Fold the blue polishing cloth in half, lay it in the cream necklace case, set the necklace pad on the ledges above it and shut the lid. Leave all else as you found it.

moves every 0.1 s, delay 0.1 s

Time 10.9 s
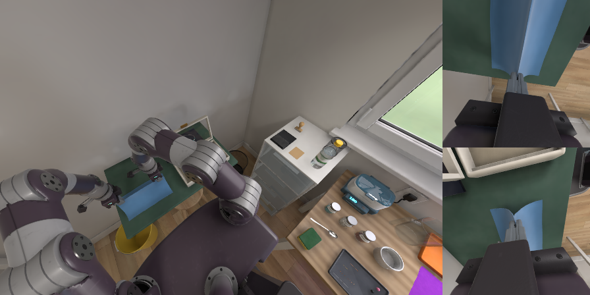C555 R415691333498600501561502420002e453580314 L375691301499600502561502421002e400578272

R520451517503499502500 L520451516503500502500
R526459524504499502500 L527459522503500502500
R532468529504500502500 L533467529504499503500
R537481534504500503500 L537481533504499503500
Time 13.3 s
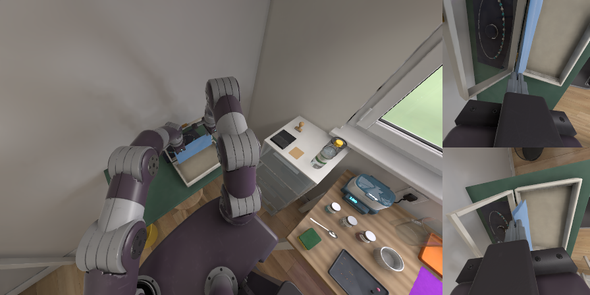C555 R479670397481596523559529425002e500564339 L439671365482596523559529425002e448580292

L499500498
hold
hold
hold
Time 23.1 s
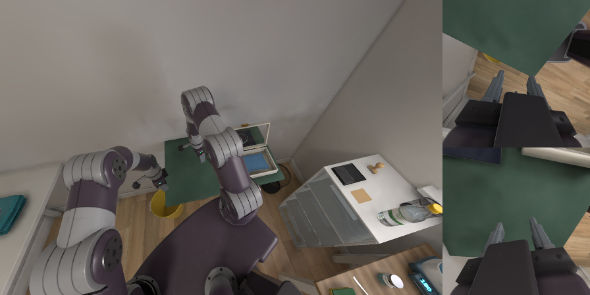C555 R467694372501600498552498414059e482574343 L422690322500600500552500415050e432576284

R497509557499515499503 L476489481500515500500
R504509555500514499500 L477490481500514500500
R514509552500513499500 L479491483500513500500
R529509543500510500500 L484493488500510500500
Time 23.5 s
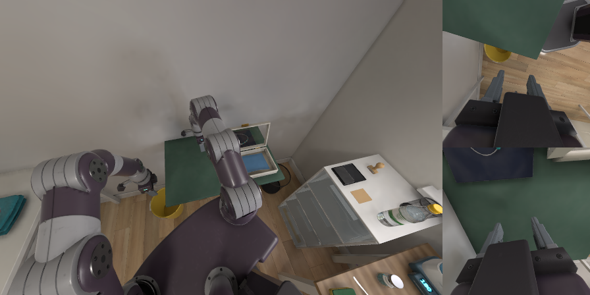C555 R467698395502600495533495406062e484588352 L413686315500600500533500406050e426571279

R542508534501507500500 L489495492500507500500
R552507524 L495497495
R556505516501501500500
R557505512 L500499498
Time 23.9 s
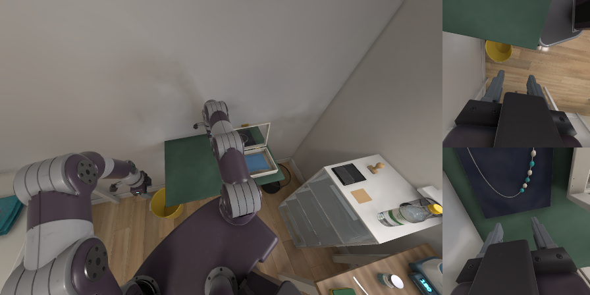C555 R482702407501600494525494403062e494599359 L409684312500600500525500403050e423568276

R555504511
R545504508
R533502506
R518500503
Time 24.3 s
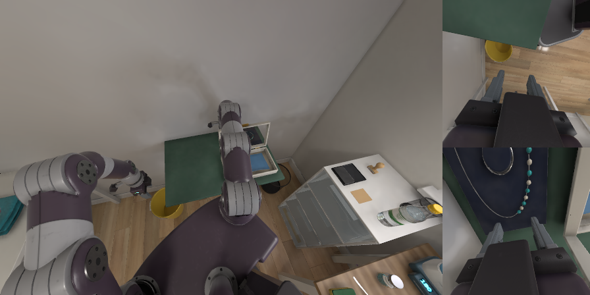C555 R505704413501600494525494403062e507602362 L409684312500600500525500403050e423568276

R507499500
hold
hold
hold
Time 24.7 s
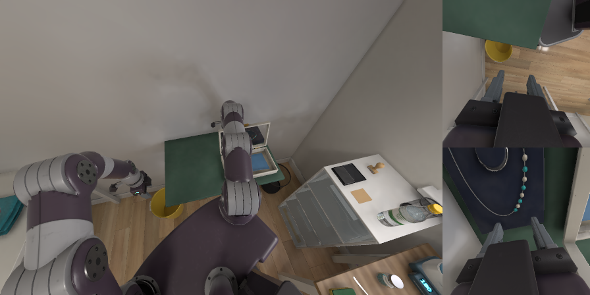C555 R508704414501600495525494403062e510603363 L409684312500600500525500403050e423569276

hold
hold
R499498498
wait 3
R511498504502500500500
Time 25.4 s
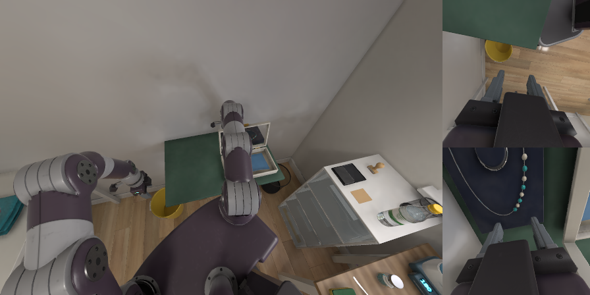C555 R508704414501600495525495403062e510603363 L409684312500600500525500403050e423569276

R523498509504500500500
R534498514505500500500
R539498516506500500500
R536499515506500500500
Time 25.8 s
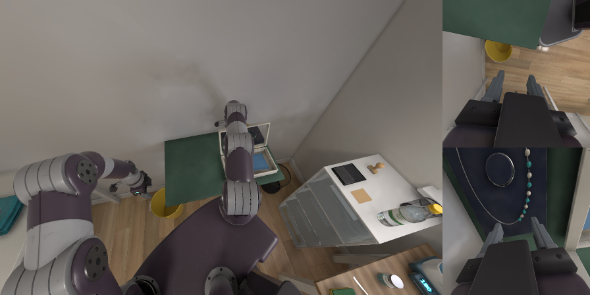C555 R516704418501600499525499403062e515604363 L409684312500600500525500403050e423568276

R530501510504500500497
R525502507502500499497
R523503505
R518504503
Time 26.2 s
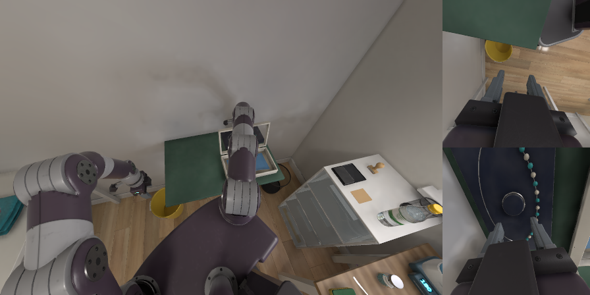C555 R528705423501600504525504403059e522608363 L408684312500600500525500403050e423569276

R515505502500500500497
R510505501
R508506501
R505503500
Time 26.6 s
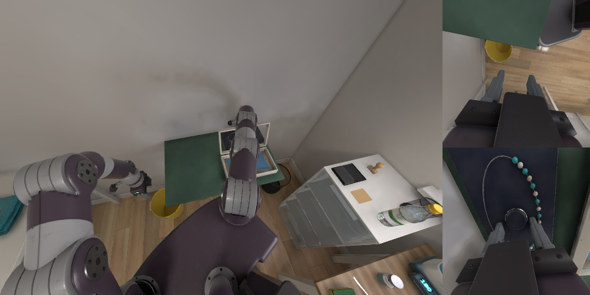C555 R536707425501600504525503403056e526614363 L408684312500600500525500403050e423569276

hold
R500499498501500500500
R500498498501500500464
hold
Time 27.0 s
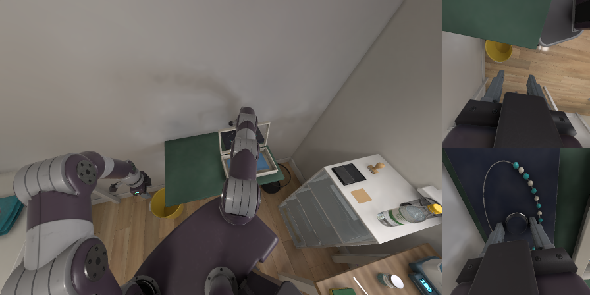C555 R537708425501600504525504403056e526616363 L408684312500600500525500403050e423569276

hold
hold
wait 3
R493493496
R483488492
